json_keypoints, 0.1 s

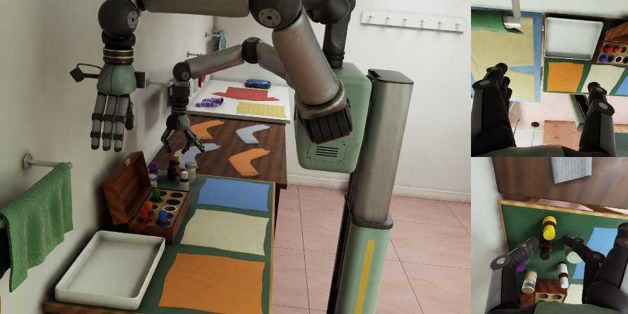R 561 -420 108, 1 1 -100, -98 -20 -2, 37, tips 0 -28 145, 23 102 129, 0 27 146, -23 102 130. L 521 423 424, 0 0 -100, 0 -100 0, 126, tips 0 76 145, 23 -74 147, 0 -74 147, -23 -74 147. Base. Camera 208 1389 733, 6 -94 -33, -99 -9 8
{"right": {"points": [559.8, -421.2, 227.6, 589.2, -414.5, 108.0, 533.7, -425.9, 107.2], "thumb": [0.0, -27.7, 144.8], "index": [23.0, 102.1, 129.4], "middle": [0.0, 26.8, 146.1], "ring": [-23.0, 102.3, 129.5]}, "left": {"points": [521.7, 423.4, 543.7, 521.4, 350.3, 423.8, 521.5, 496.4, 423.7], "thumb": [0.0, 75.7, 144.9], "index": [23.0, -74.1, 146.5], "middle": [0.0, -74.1, 146.5], "ring": [-23.0, -74.1, 146.5]}, "base": [0.0, 0.0, 0.000]}

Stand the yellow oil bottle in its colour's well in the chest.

{"right": {"points": [559.6, -421.4, 218.2, 589.2, -414.7, 98.6, 533.2, -426.2, 97.7], "thumb": [0.0, -27.8, 144.7], "index": [23.0, 102.3, 129.2], "middle": [0.0, 26.1, 146.0], "ring": [-23.0, 101.6, 129.9]}, "left": {"points": [521.7, 423.6, 543.6, 521.6, 350.4, 423.7, 521.5, 496.5, 423.6]}, "base": [0.1, 0.0, -0.001]}
